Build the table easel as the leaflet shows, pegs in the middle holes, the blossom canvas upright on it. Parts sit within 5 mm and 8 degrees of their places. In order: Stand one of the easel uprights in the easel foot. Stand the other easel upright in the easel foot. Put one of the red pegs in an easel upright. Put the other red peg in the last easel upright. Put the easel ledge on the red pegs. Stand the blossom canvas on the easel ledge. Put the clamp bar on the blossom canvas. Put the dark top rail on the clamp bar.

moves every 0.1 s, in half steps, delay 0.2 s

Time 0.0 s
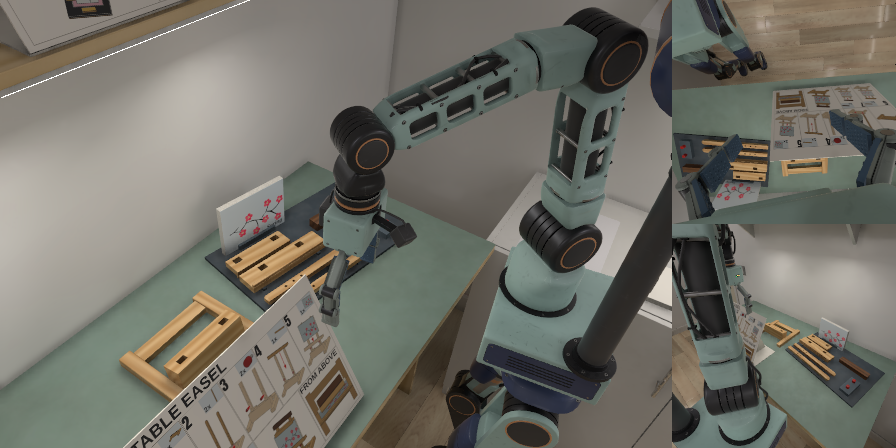C541 R515668401500600500458500409138e595578431

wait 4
R503506510497506499500
R506512524493512499500
R510522545488522499500
R511528555486528498500
R509520538490520498500
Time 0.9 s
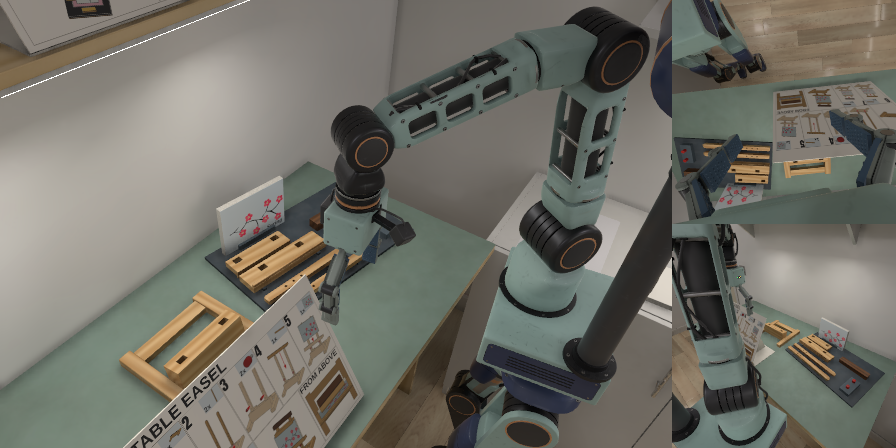C541 R516669404500600497453497412138e598578433

hold
hold
Re496500509
hold
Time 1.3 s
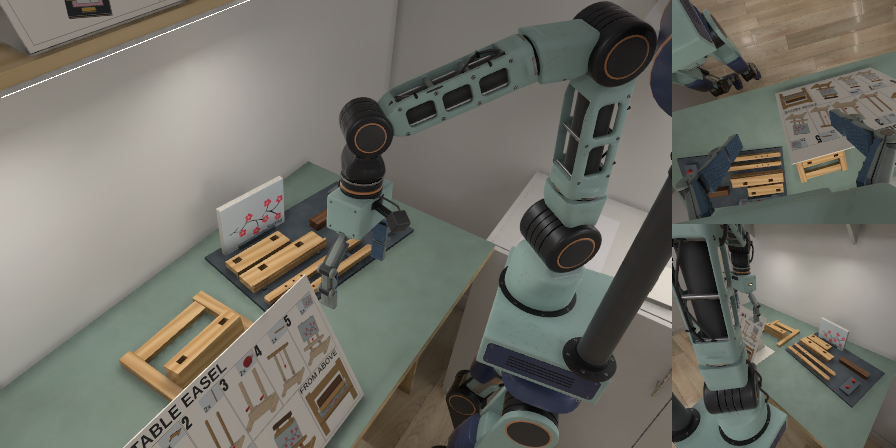C541 R517673411500600491443493418138e600578434

R499500503
hold
hold
Re496500509
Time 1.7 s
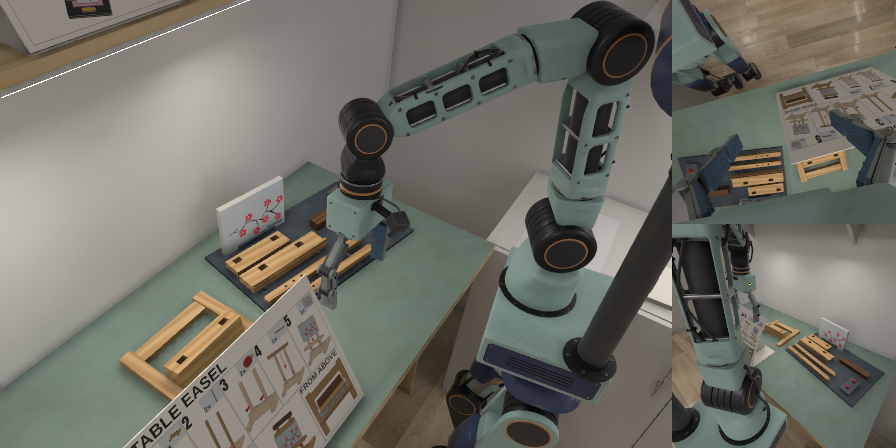C541 R517673411501600491443493418138e599577436

hold
hold
R500502500500500500460
R505514522495512498460
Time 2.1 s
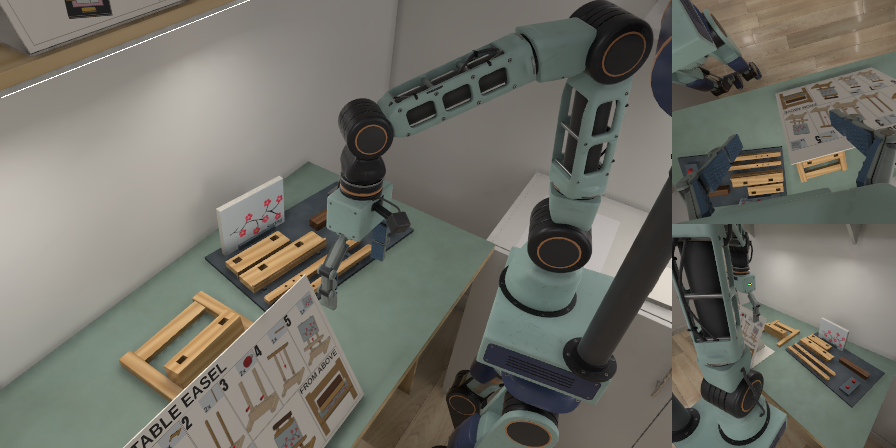C541 R517673411501600491443493418138e599577437

R513534559485532497460
R515548585476544497460
R514554587474548498460
R510556585476548497460
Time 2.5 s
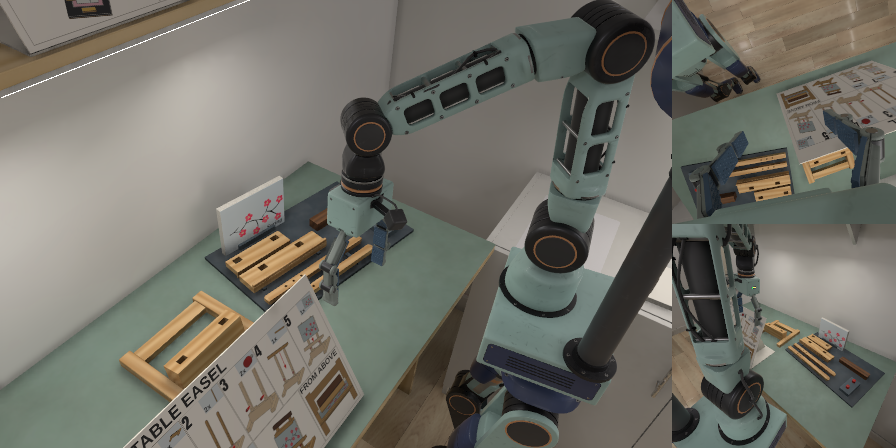C541 R518676416501599486434490426118e600577437

R506556585478548496460e480506540
R500556586477548494460
R495560595475552495472
R490556598476550497500
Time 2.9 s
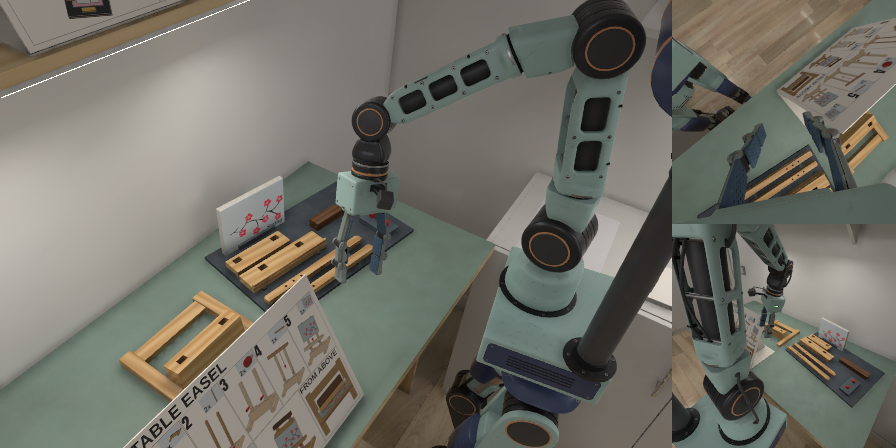C541 R521688434495595469413480455060e599578441

R485552593478548496500
R481554593478548496500
R478556592478548496500
R477560586478548496500
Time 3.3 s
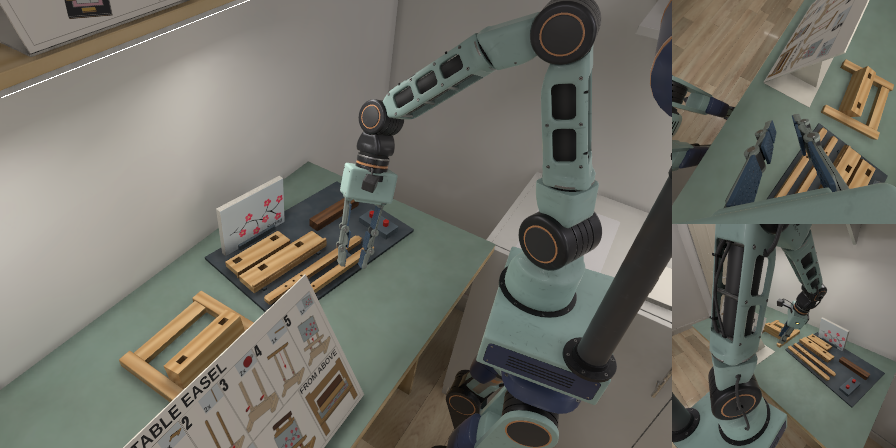C541 R519700454483588455402479494032e592582459

R480564578478548496500
R480568569478548496500
R480574562478548496500
R482572548478544496500
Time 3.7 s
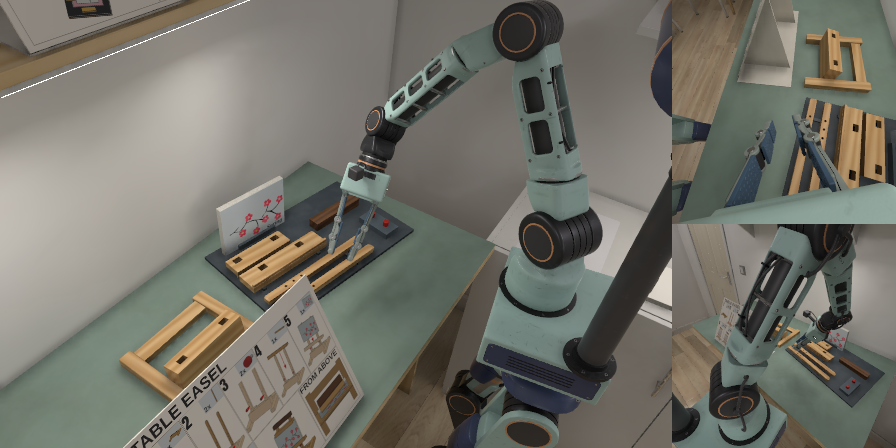C541 R514713473469579448407485533032e586591479

R486568539480538497500
R489554526487530498500
R494536514492522497500
R497518506496512500500
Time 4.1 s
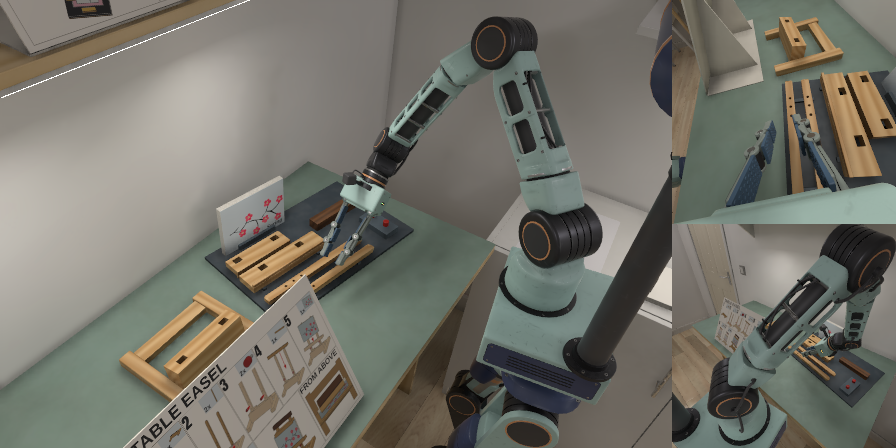C541 R511729484454571447422496562032e583605496

R499508503
hold
hold
hold
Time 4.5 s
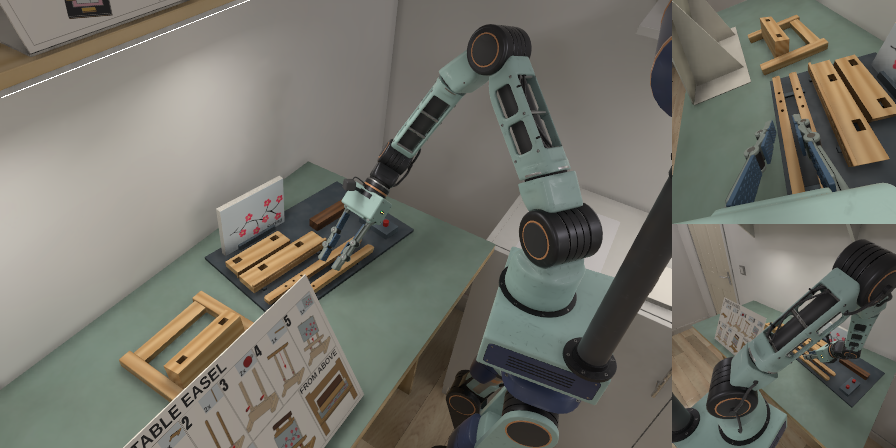C541 R510734486449569448429500570032e584609501

R500506500
R502514499
R504524498
R504532498
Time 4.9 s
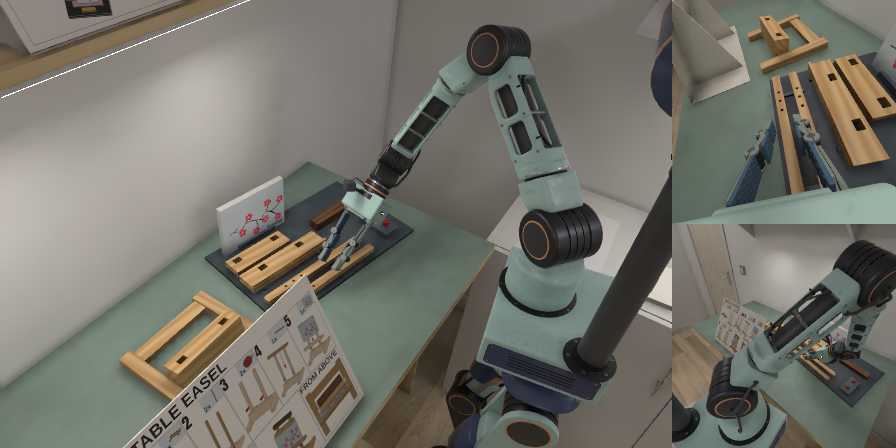C541 R510735486449569449429500570032e584610501

R503536501
R503536501502502499500
R501528502
R500516500
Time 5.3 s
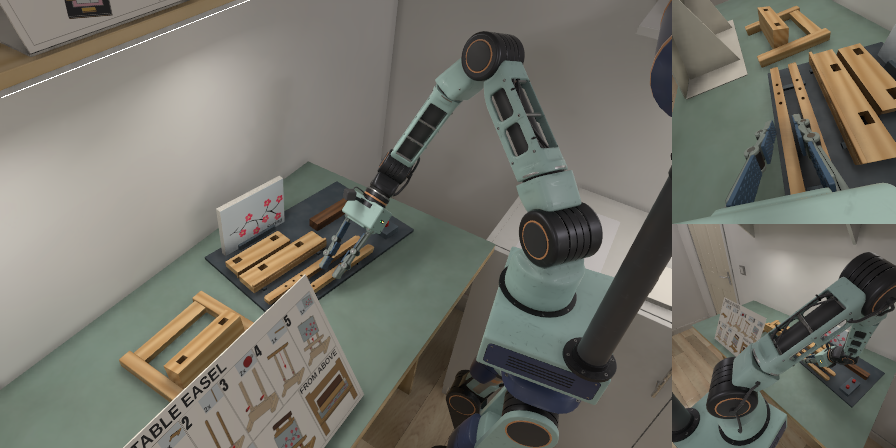C541 R511742486449569449429500570032e583614505

R500508500
hold
hold
R500498500500500500468
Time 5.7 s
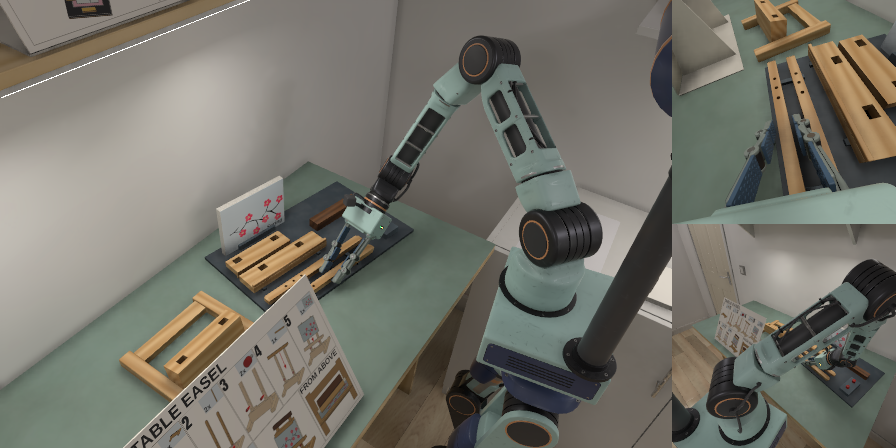C541 R511745486449570449429499570032e582617507

hold
R500500500
hold
hold
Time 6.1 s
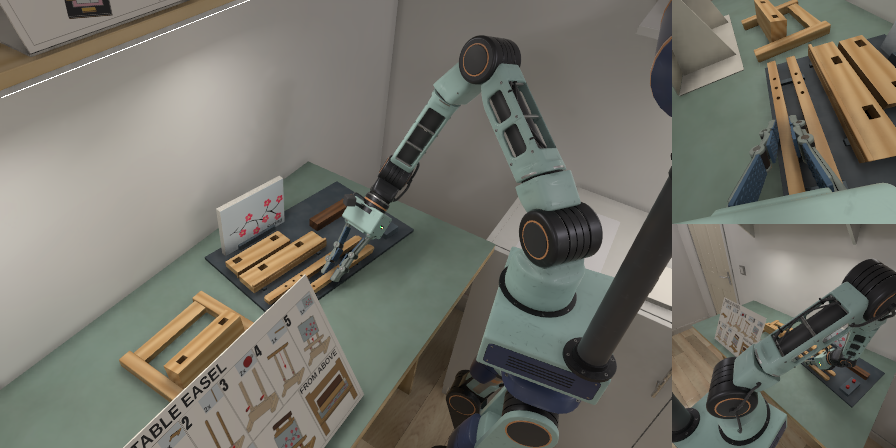C541 R511745486449570449429499571020e582617507

hold
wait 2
R500494500
R500486500
R496472497502498499500
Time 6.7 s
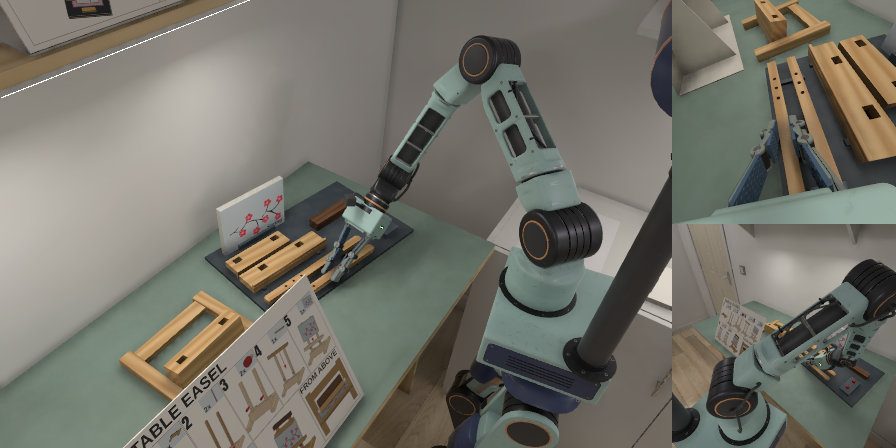C541 R511745486449570449429500571019e582617507

R493460495504494500500
R484442486512488501500
R473428478516482501500
R460420467525474500500
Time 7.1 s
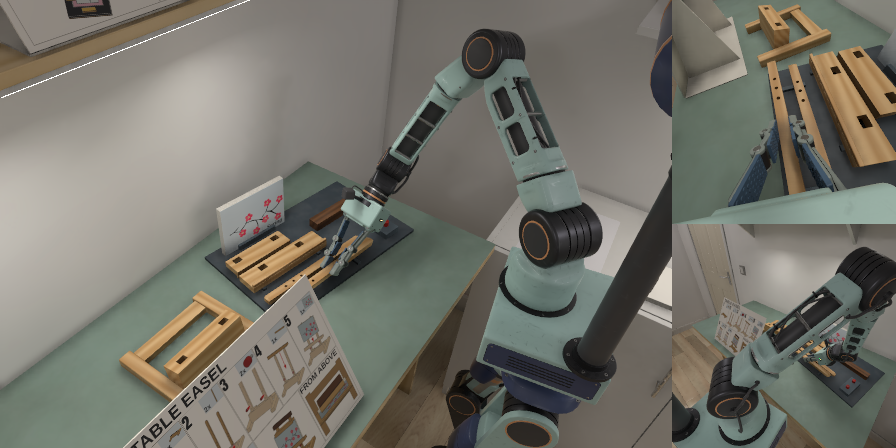C541 R509736485451572450426496567019e582609500

R447420460532466501500
R438426451535462502500
R434434446535462502500
R430444444536462504500
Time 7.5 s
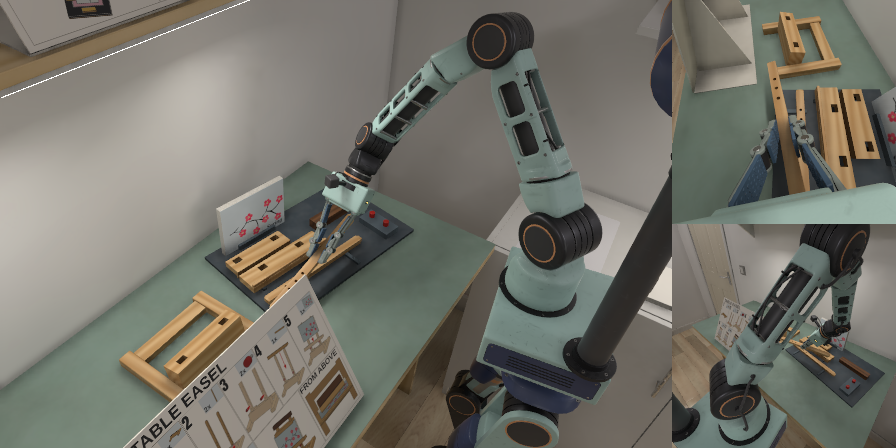C541 R500721478460581457414485550019e578598486

R426450439537462506500
R419456436537462506500
R417458435537464506500
R413454433535464507500
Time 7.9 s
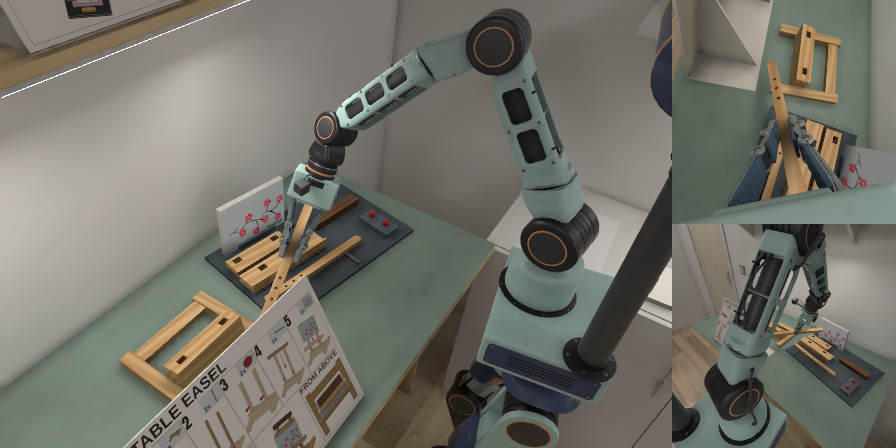C541 R482709464470591472405473513019e570591464

R411450429535464507500
R412450431535466507500
R415448432535466507500
R417446431536466508500
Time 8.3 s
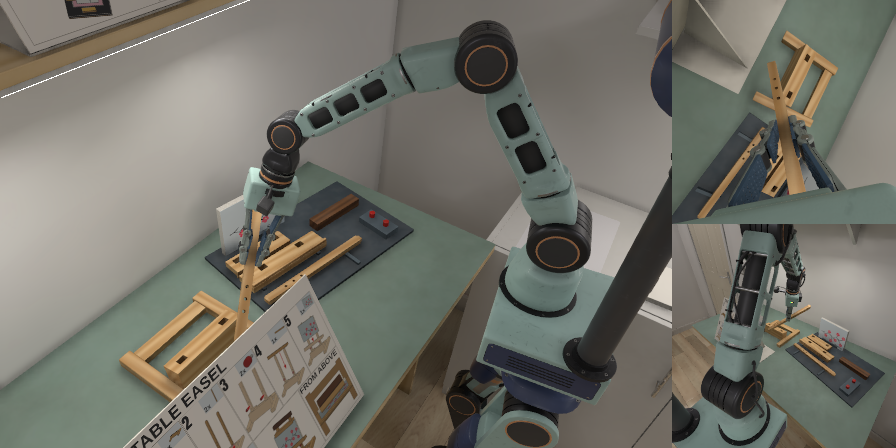C541 R465700451472595487406470483019e564592453

R418450432538464507500
R421458435538464507500
R427470437536464508500
R436488438538464507500
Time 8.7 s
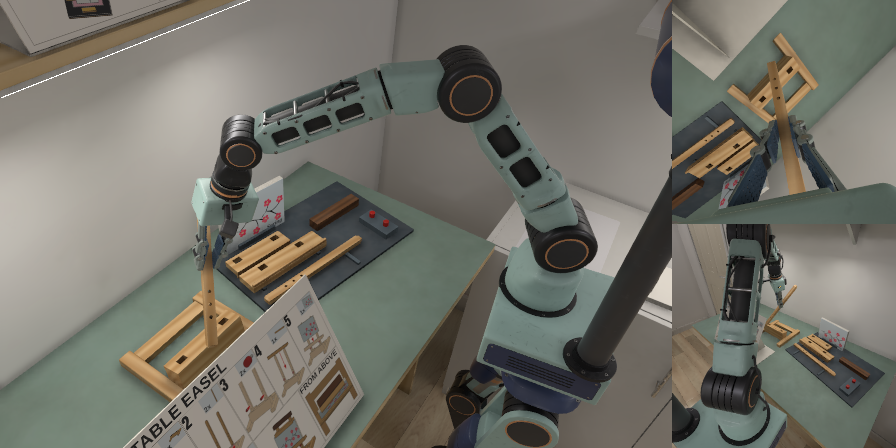C541 R447689437469595506416476451019e554597440

R444504441538464507500
R454518450535468507500
R465524459529472508500
R477522474521480505500
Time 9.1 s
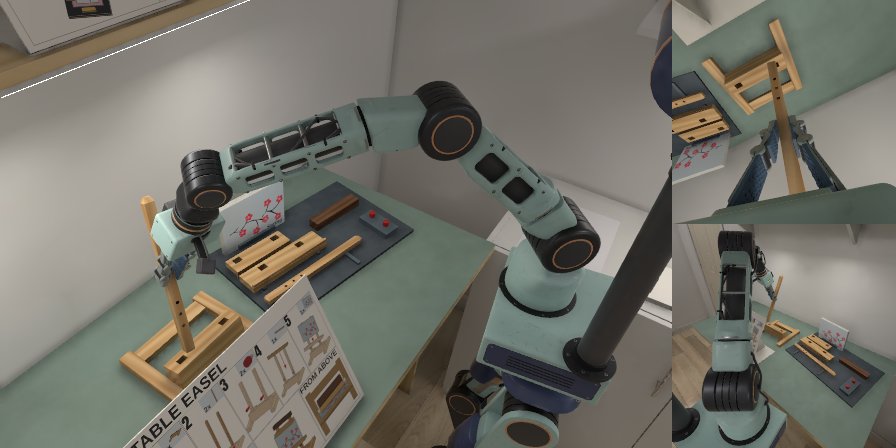C541 R434687424462590522433490426019e546605427

R488516481513488502500
R494508492505494502500
hold
hold
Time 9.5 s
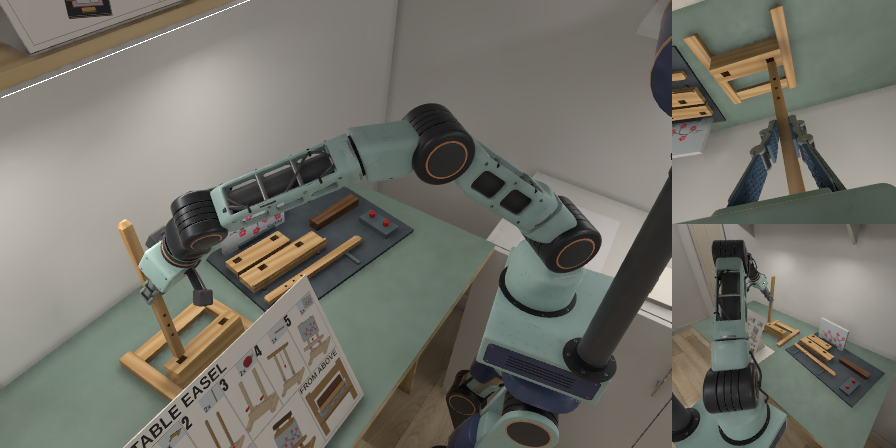C541 R429691418456585529444499417019e543610420

hold
hold
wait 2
R501502502
R501504502
